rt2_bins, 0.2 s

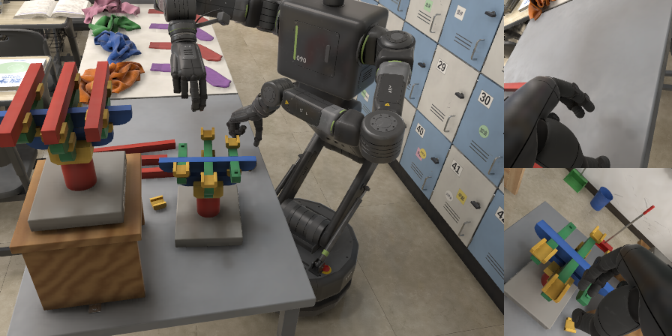R 536 -40 1075, 1 1 -100, 55 84 1, 22, tips 15 28 124, 23 66 125, 6 66 125, -10 40 66, -21 39 60. L 312 -62 860, 0 1 -100, -10 100 0, 58, tips 15 -10 124, 24 -83 126, 6 -83 125, -10 -40 66, -21 -39 59. Base. Camera 1168 639 1571, -63 -50 -60, -65 76 5

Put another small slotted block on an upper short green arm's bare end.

0 128 129 128 128 128 128 195 128 128 128 128 128 128 128 128 128 128 128 128 128 128 128 128 128 128 128 128 128 101 128 128 128 128 128 128 128 128 128 128 128 128 128 128 128 125 124 128
